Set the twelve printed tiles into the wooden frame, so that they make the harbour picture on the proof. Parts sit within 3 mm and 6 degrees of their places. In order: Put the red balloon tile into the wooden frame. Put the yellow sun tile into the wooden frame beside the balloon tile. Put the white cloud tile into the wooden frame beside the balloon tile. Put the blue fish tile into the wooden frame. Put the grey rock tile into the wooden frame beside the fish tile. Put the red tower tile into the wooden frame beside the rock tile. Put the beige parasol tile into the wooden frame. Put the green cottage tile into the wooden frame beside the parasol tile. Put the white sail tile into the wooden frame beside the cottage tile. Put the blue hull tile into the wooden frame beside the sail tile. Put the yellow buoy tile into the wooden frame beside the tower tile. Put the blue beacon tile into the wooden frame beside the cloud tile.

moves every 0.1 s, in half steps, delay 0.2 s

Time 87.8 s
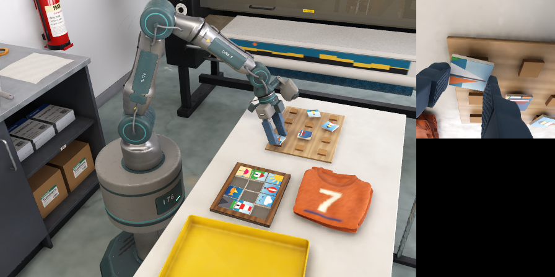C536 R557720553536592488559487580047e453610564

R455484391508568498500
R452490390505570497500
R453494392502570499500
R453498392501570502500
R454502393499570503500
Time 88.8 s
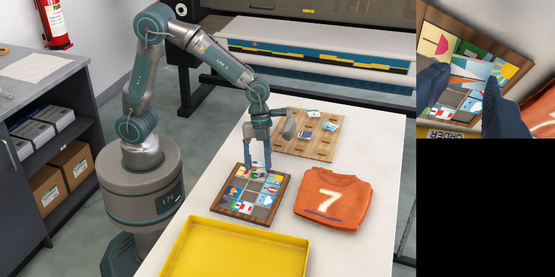C536 R536718502508594467597485480047e452610554

R485512467494520505500
R490510483496510502500
R497504493498504501500
hold
hold
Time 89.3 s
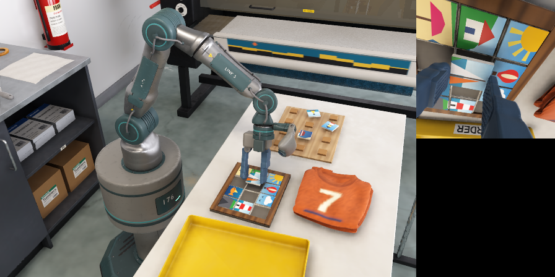C536 R531722492495592462591488460047e459613549

hold
R496506497
R496516495
R495520494500498500500
R497514495
R496508497
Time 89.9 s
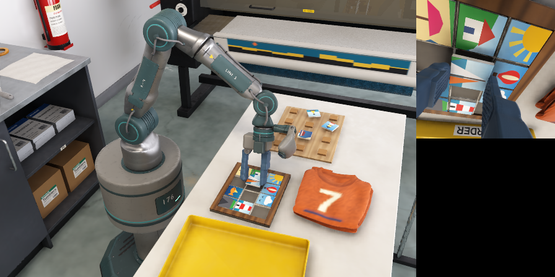C536 R531723492495592462591489460047e460614549

R497504499499500498510
R497500499499500498508
hold
hold
hold
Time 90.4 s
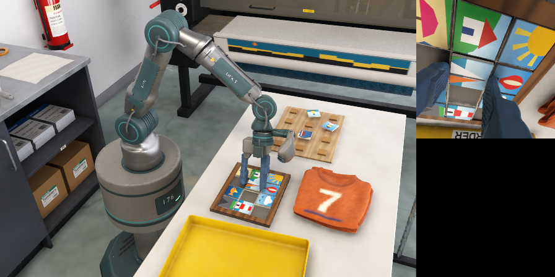C536 R531726491495592461591488461054e461614548

hold
R502488504
R506476508503500496500
R519464526506498490500
R534460544512494483500
R557462570518492476500
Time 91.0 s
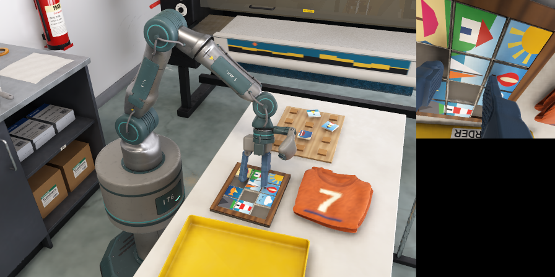C536 R532724491496592462591488461055e460614549

R573466589522490472500
R583472605522490472500
R586478612522490476500
R590484617522492481500
R591490618524492486500
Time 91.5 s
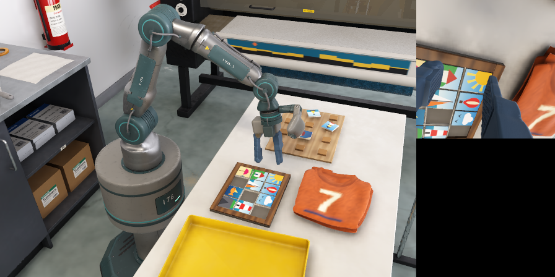C536 R549715512518596477590474464055e456612553

R589494619525494493500
R587498618525496497500
R581504616528498502500
R576508610529498506500
R564512594528498507500
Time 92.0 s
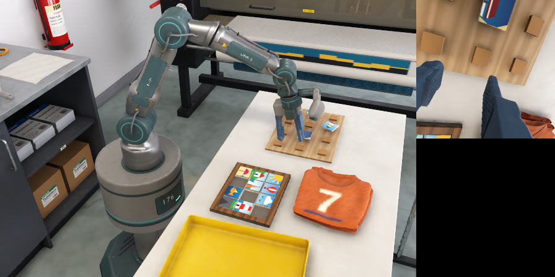C536 R572714541526597497589475463055e466615557

R550514574523498507500
R529514548516498506500
R516512525511498504500
R505508511
hold
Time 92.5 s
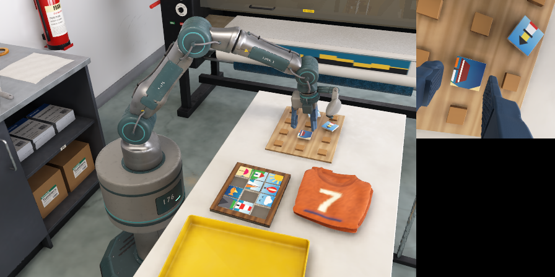C536 R585717560519597515591488461055e482624559

hold
hold
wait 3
R496496497
hold
hold
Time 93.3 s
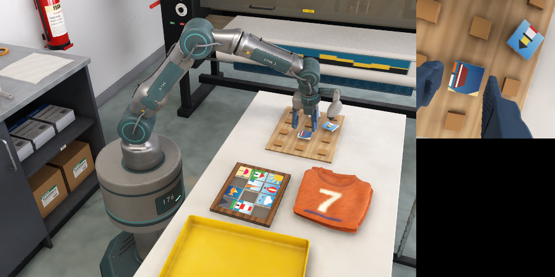C536 R586718561519597516591488461055e483626559

hold
R497512504
R498526505
R500532504
R502526504
R497516504
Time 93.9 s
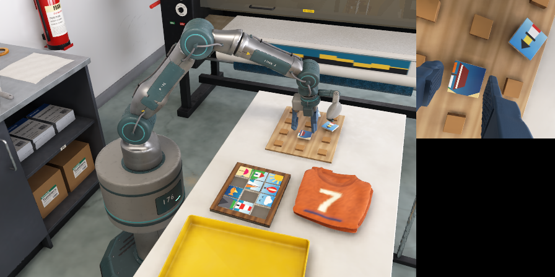C536 R586720561519597516591488461055e484626559

R495510504500500500488
hold
hold
R497496499
hold
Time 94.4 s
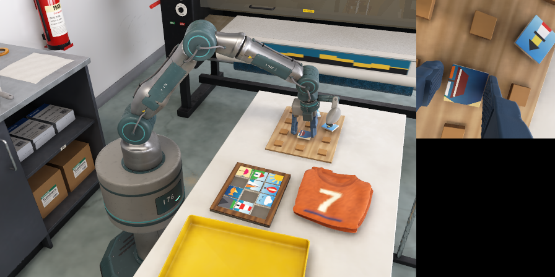C536 R586726562519597516591489461054e486627559

hold
R496494500
R495488498499496498500
R490478494496492497500
R482470484491480495500
R471466476485466492500
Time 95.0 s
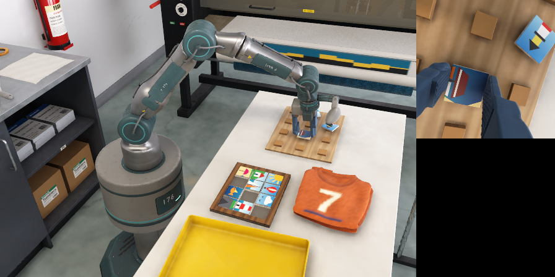C536 R586725562519597516592488462046e485627559

R458470467480452490500
R450474459475442490500
R443478454472434491500
R442482452472430491500
R439486451471428496500
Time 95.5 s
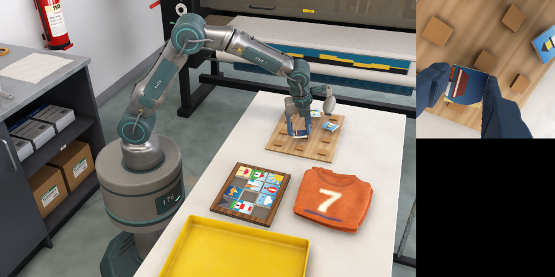C536 R579719556522597510597479489046e476620559

R439488451472428498500
R439490451471430500500
R438492452472430502500
R437494450473428504500
R437496450475428507500
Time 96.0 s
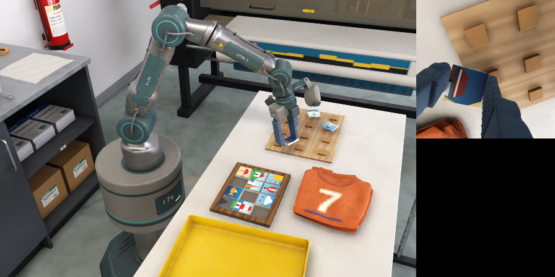C536 R564716543524597500579481558046e462614558

R437496450476428509500
R435498451477428513500
R435498451478428515500
R435500451479430517500
R434500449481430520500
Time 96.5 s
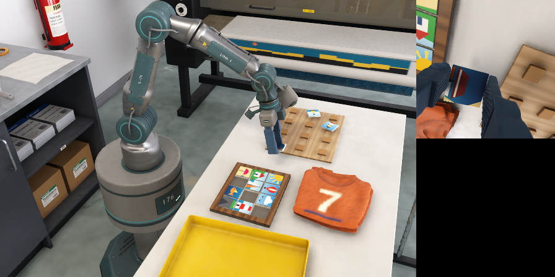C536 R548715531521597492529501596046e452610557

R434502449482430522500
R432504450485430525500
R433504452489432527500
R433508452490432531500
R435508451494434534500
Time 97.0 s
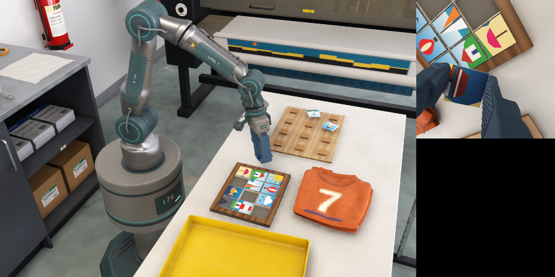C536 R532716519511599487466516593046e446608556

R436510453496438535500
R439510456499442536500
R445512464502450532500
R455512470504462527500
R468514480502474519500
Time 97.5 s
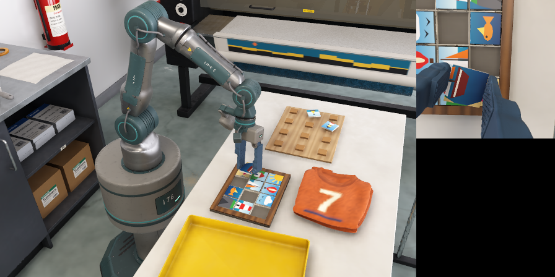C536 R516719507492598484419503558046e446609553

R481512487501486511500
R490506494500494504500
hold
hold
R499498503500500500500
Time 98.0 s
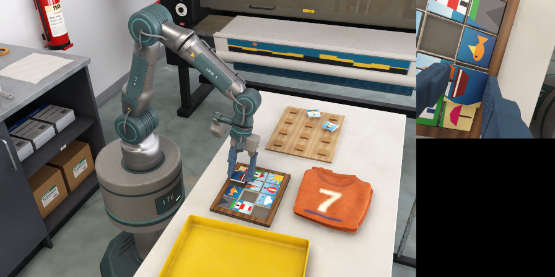C536 R509722502481597484409489540046e449610551

hold
hold
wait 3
R498506501
R496514502
R496516500
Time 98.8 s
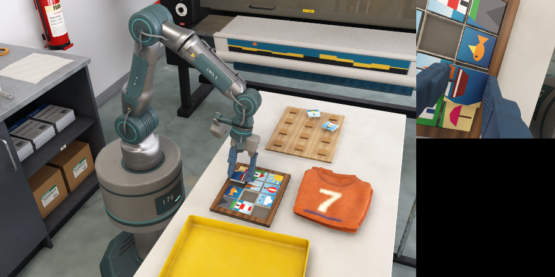C536 R509722502481597484409489540046e450610551

R497512499
R497506499
R497502499500500500510
R498498501500500500508
R498498501
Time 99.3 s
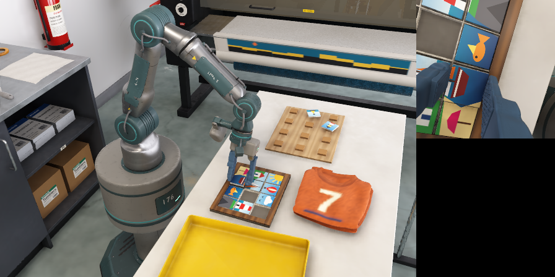C536 R508726502481597484409489540046e451611550

hold
hold
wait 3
R499488503499500498500
R502478508500502496500
R515464522499504487500
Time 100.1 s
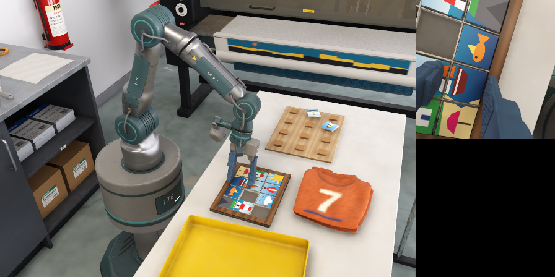C536 R508726502481597484409489540055e451611550

R529460539497506479500
R549458561495510471500
R563462578498514463500
R576468590503518459500
R581472597507520459500
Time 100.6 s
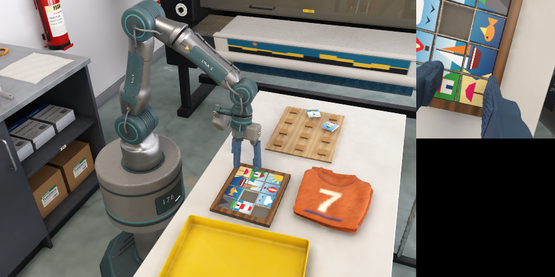C536 R516718511495598482411504545055e444608555

R583478602512522464500
R585482606514524469500
R586486608518526472500
R587490609519528475500
R586492608522528481500
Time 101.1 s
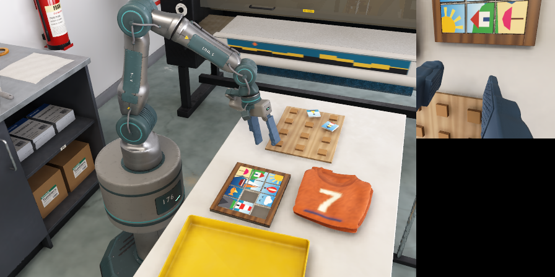C536 R537712536522596486426526562055e439607561

R586494608524528484500
R585496606524530486500
R584498608524532489500
R584500608525534493500
R585502606526534494500
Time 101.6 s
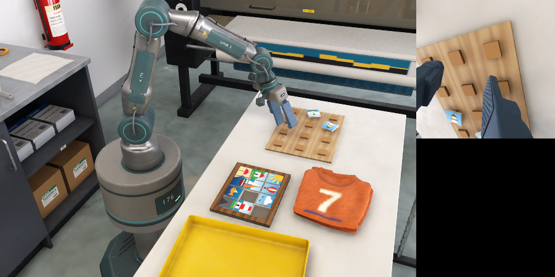C536 R559711562533594495449522583055e450609564

R584506604526536494500
R583508605525536497500
R581510601525536497500
R578514596526534499500
R565518582523530498500
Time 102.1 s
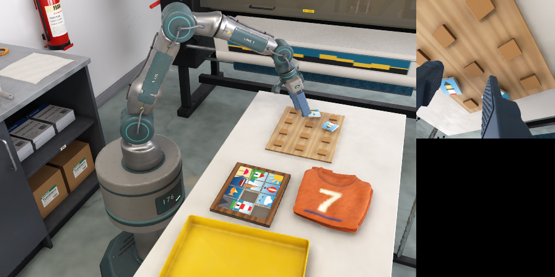C536 R580712589536593503478505597055e468616572

R552518564520522500500
R534516539513514499500
R521514521508508498500
hold
R501502502
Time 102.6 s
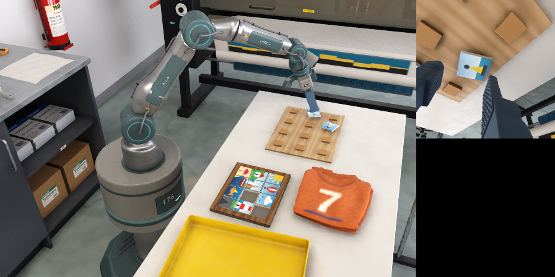C536 R595717605537592510499490599055e482626578

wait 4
R497496499
hold
hold
R503510501
R508524503
